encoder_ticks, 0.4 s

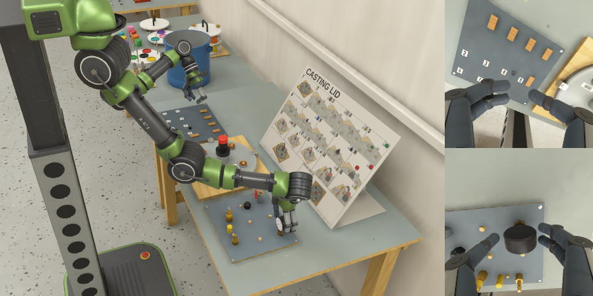R joints 29 28 60 36 -106 66, 560 -417 885, 0 0 -100, 0 -100 0, 63, tips 0 -41 145, 12 40 147, -12 40 146. L joints 21 5 106 42 -105 105, 488 300 972, 0 0 -100, 38 -92 1, 26, tips 0 22 129, 12 -21 131, -12 -21 131. Torso joints 734. Base. Camera -10 -1317 1987, 29 74 -60, 93 -36 1
2380,2362,2733,2457,838,2795,63,0,-41,145,12,40,147,-12,40,146,2288,2108,3257,2528,852,3244,26,0,22,129,12,-21,131,-12,-21,131,734,0,0,2048

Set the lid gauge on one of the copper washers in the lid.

2380,2362,2733,2457,838,2795,54,0,-36,145,12,35,147,-12,35,146,2289,2108,3256,2524,849,3242,26,0,22,129,12,-20,131,-12,-21,131,734,0,0,2048
